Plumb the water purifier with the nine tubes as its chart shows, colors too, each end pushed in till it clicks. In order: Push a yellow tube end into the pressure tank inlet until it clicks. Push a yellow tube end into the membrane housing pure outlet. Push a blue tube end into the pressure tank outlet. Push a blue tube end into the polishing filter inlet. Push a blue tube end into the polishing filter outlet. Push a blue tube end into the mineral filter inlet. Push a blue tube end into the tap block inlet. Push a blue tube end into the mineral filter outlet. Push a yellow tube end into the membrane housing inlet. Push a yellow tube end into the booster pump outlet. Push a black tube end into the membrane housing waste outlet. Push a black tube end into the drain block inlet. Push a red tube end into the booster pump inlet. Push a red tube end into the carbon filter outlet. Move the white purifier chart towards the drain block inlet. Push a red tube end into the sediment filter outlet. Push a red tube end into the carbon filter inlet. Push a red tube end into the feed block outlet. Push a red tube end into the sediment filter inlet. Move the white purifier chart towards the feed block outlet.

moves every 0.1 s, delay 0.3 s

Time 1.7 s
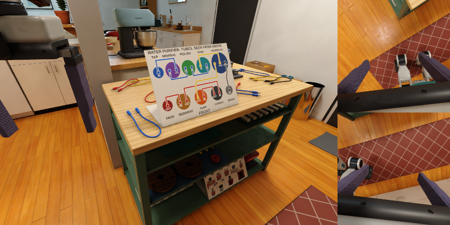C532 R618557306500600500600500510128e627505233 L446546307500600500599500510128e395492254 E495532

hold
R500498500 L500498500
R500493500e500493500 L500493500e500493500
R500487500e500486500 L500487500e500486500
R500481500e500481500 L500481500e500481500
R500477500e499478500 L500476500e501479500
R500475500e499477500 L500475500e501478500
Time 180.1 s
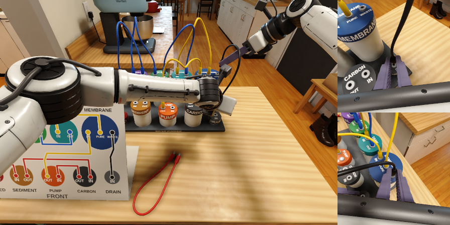C543 R550575401449575542563499578013e589538298 L546605369538570561586498449013e454538301 E500543

L500500500
hold
hold
hold
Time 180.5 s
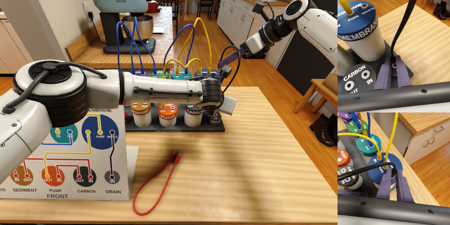C543 R550576401449575543563498577013e589539298 L546606370536570562587498451013e455539301 E500543

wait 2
L500503499
L500506499
L500508499
L500509500
R499503500 L500510500
R498506500 L500512500
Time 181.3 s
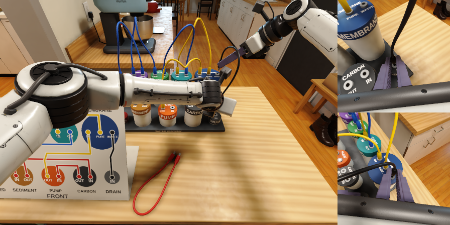C543 R550576401449575543563498577013e589538298 L546607370536570561587498451013e455540301 E500543

R499508500 L500514500e503504499
R500509500 L500518500
R501512501 L500520500499500501500
R501514502 L500524500
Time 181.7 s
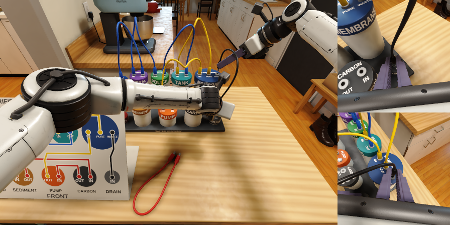C543 R549577401449574543563498577013e589540299 L546611370536570562587498451013e456542301 E500543

R501515502
R500521502 L500520499
R499525501 L500511499
R499524501 L500503499
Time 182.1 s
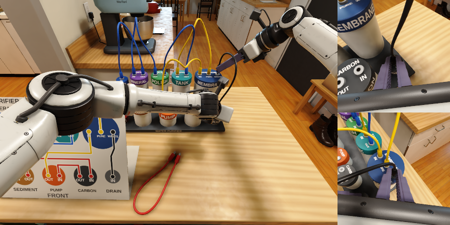C543 R549580402449574544564498577013e590542299 L547613371537568564587499451013e456544301 E500543

R500522501 L500501499
R500519500
R500511500
R500502500
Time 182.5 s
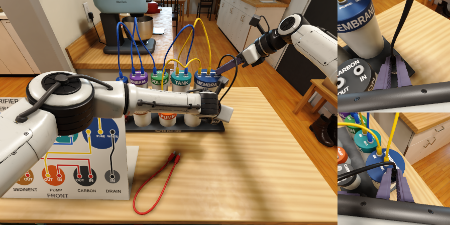C543 R549583402447572545563498577013e591544298 L546613371536569563587499451013e456543301 E500543

R500500500
hold
hold
R500500500500500500512 L499501499499500500512
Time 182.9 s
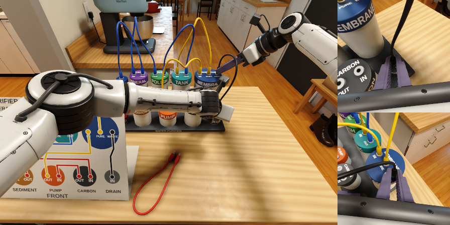C543 R549583401448574544563498577013e590543298 L546613370536570562587498451013e456543301 E500543

hold
hold
hold
R499500500
L500499500
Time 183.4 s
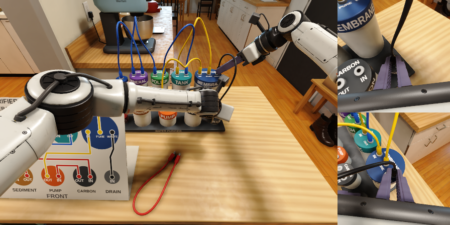C543 R549583401449574543563499577019e590543298 L546613370536570562587498451013e456543301 E500543

R500500500
R502499498 L500497499
R505498496 L499493498
R509496492e515496494 L497486496
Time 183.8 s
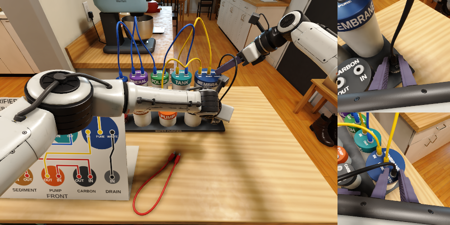C543 R549583401449574543563499577025e590543298 L546613370536570561587498451025e456543301 E500543

R513492489e519495492 L496481493
R517486485 L494477487499502501500
R518483484 L492475482498505502500e483478502
R516484486 L492478478495512504500e480476501
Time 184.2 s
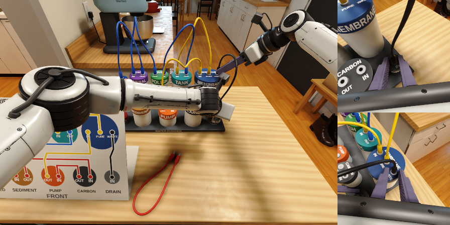C543 R551582399449574543563499577025e593543296 L546610369536570561587498451025e454541301 E500543

R511488490 L494482474491519507500
R506494495 L495484472490524509500
L495485470490527510506
R500500500 L494485470490529512500
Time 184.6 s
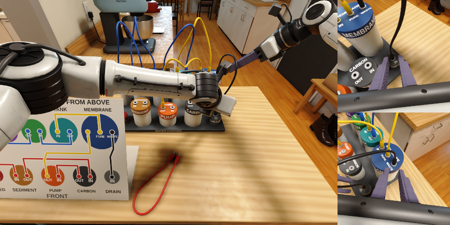C543 R559575393449574544564498577025e603541291 L542599361539573555582499443025e446531302 E500543

L494485469491529513500
L494486469493529513500
L491487471494528514500
L487490472496528515500
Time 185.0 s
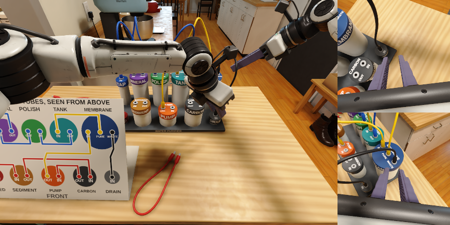C543 R560574392449574543563499577025e604540290 L540592349543586527555499416031e442528301 E500543

L483495473498528515500e515490496
L479500476500528515500e511490496
L476504477501528515500e508492497
L475504478503527515500
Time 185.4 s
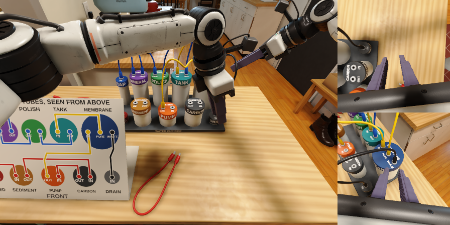C543 R560574392449574543563499577025e604540290 L536586335530595503515499401031e448526301 E500543

L475504478504527514500
L475504479506527514500
L475504481507527513500
L476503482508527512500e494486497
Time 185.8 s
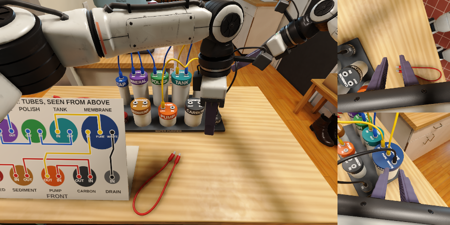C543 R560574392449574543563499577025e604540290 L526587325508600497472499404031e451521299 E500543

L477503483510527511500
L479505486511527510500
L482509492511527509500
L487514504512527508500
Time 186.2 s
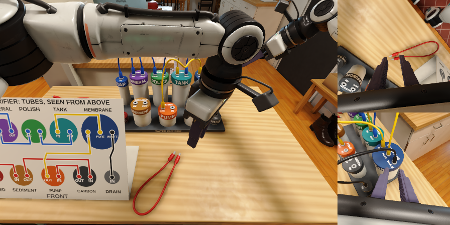C543 R560574392449574543563499577025e604540290 L515589316489599509435499424031e449517298 E500543

L492518512513527506500
L494521517514527504500e491499500
L495522520514527503500
L497522519514527501500
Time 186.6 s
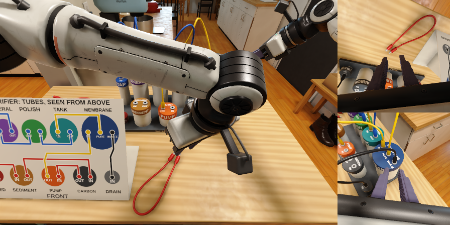C543 R560574392449574543563499577025e604540290 L507593313484593533410500457031e445513298 E500543

L499523517514527499500
L501525513515527498500
L503525508514526497500
L503520503510520497500
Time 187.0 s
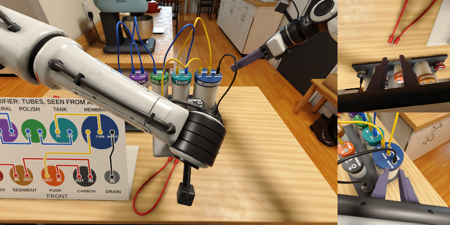C543 R560573392449574543563499577025e604540290 L505602321498582557400500498031e440514298 E500543

L503514501506513497500
L502507500503506498500
L501502500
L500500500500500500500
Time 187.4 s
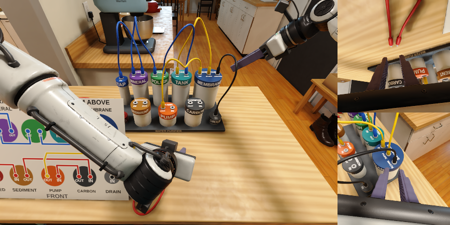C543 R560573392449574543563499577025e604540290 L506613325524570567406500534031e432521300 E500543

hold
L499500499500500500491
L497505493
L494510486
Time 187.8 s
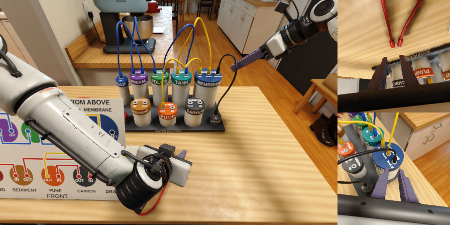C543 R560574392449574543563499577025e604540290 L506615325529568568408500540031e431523300 E500543

L492514481501500500500
L491517481
L494519488
L499519496500500500506
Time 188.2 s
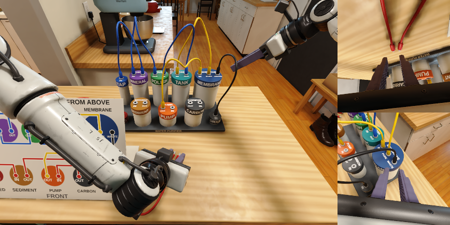C543 R560574392449574543563499577025e604540290 L505617322529568568408500540024e431525301 E500543

L502513504
L504506509
L506502514
L507501517
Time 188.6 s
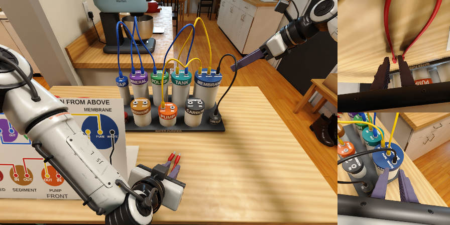C543 R560574392449574543563499577025e604540290 L503626316529567568408500540022e433534302 E500543

L506500516
L505499513e496501500
L503499507
hold
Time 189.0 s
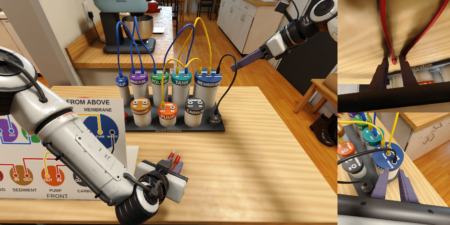C543 R560574392449574543563499577025e604540290 L505627322529567568408500540028e433534302 E500543

hold
hold
hold
hold
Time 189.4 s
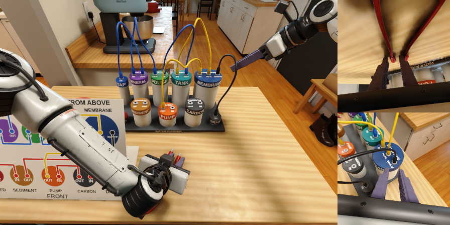C543 R560574392449574543563499577025e604541290 L506627325529567568408500540028e432534302 E500543

L501501500500499499500
L501502500500498499472
L501502500
hold
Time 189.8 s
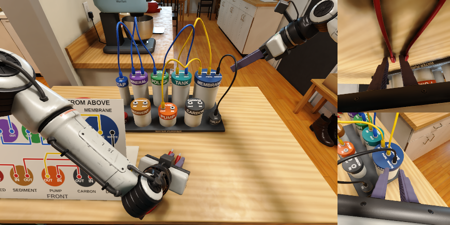C543 R560574392449574543563499577025e604541290 L506627325529567568408500539028e432535302 E500543

hold
hold
hold
R505493496500499500531 L500495500498497501500
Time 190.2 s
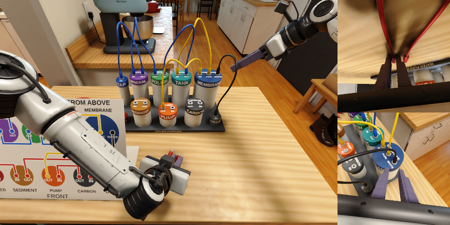C543 R560574392449574543563499577025e604541290 L506627325529567569407500538013e433536302 E500543

R511484491 L499488500495492502500
R518473484500498500500 L497476500492486503500
R523465479500496501500 L496465499489482503500
R526460476500495501500 L496455498488480503500
R525462473500496500500 L496449498487479502500
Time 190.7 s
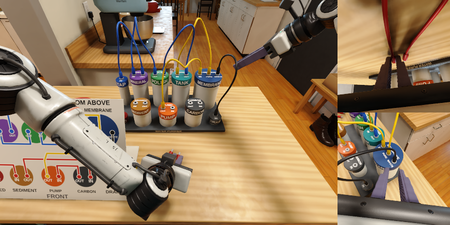C543 R563570390449574543563498578025e606539289 L506625325524570568405501533013e434533302 E500543

R516467468500496501500 L496447496486479501500
R505474462500496501500 L496447496486479500500
R494483455500496501500e525501472 L496450496487479498500
R485488449500495501500e526502467 L496455495487478497500
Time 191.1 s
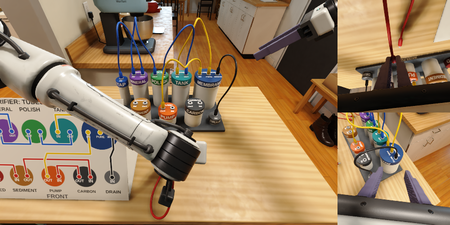C543 R573554380446574540558498581056e612534283 L504606325502581558400500504013e436520300 E500543

R482490447499495501500 L494465493487479497500
R481491447499495501500 L492474493487479496500
R481492447499495501500 L491480494488479494500
R481492447499495501500 L491483494489479493500e489497498
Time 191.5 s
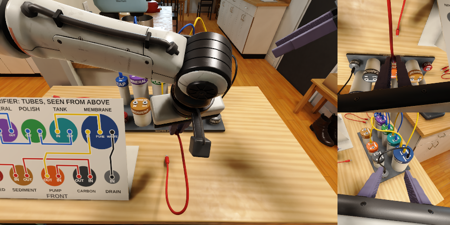C543 R572545361442573538553498585056e623534271 L503583323489592538404501471013e435510297 E500543

R481491447499495501500 L492484493489479493500e487497497
R481490447499495502500 L492483493490479492500
R481491447499495502500 L493483494490479491500
R479494449499495501500 L493482495491479490500
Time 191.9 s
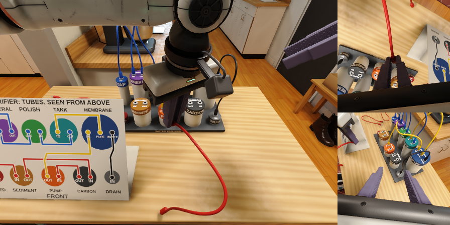C543 R565541337440572534548499588056e631535258 L499574319489598517418501442013e432509296 E500543

R474502455500495501500 L494482495492479489500
R468511463500495501500 L494482495493479488500
R463520470499495501500 L494482496494480488500e473499492
R459526475499495502500 L495482497495480488500e472499490
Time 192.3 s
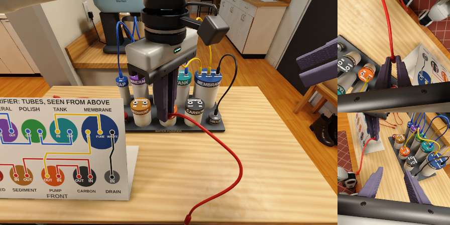C543 R557537314437571530543499590056e635535246 L496566317501600500442501419013e424509294 E500543

R459529477499495502500 L495481497495479487500e471501489
R461528478499495502500 L495481498496479487500e469503487
R469521483500496501500 L495480499498480487500e469502484
R480514489e498498506 L494480499499480487500
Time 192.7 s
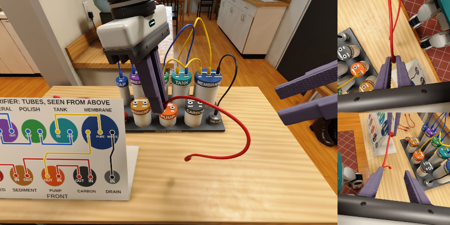C543 R541545300434571526537499593056e636536241 L494557315520598495470501404013e412509291 E500543

R490507494500499501500e499498502 L494481499500480487500
L495482500501481487500
R500500500 L496485501501485490500
L497490500500490494500
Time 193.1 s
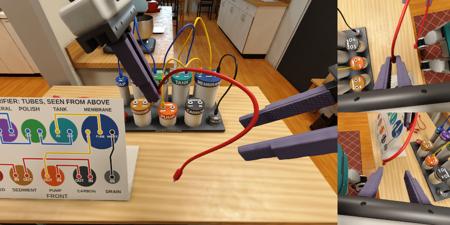C543 R528555292433570523532500595056e635536244 L491549314540591501502500400013e399510284 E500543

L499496500500495497500
hold
hold
hold
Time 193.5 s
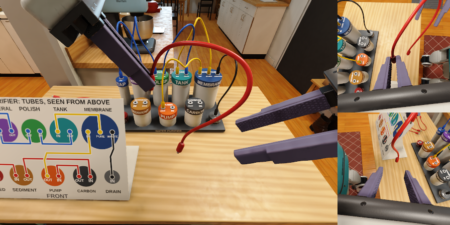C543 R528555291432570523532500595056e635536244 L489542314552584514526500403013e389511277 E500543

hold
hold
hold
hold
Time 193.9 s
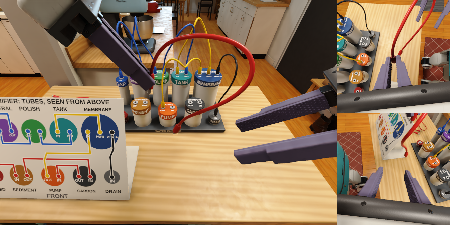C543 R528555291432570523532500595056e635536244 L489542314553584515527500404013e389511276 E500543

hold
hold
hold
hold
